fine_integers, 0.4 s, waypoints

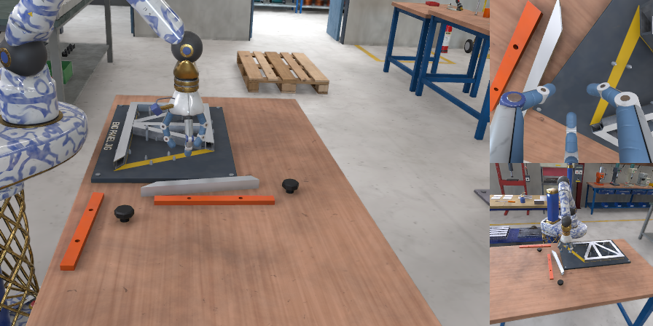R 235 -386 93, 1 1 -100, 66 75 2, 56, tips 0 -36 147, 31 18 147, -31 18 147. Base. Camera -687 -1162 604, 76 49 -42, 56 -82 6
23491,-38607,9315,11142,29270,266,5587,0,-3626,14680,3109,1787,14702,-3086,1790,14660,0,0,0

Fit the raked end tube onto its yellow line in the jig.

19231,-43438,7772,10915,29342,71,5540,0,-3632,14677,3095,1769,14702,-3113,1835,14649,-12,-12,-1
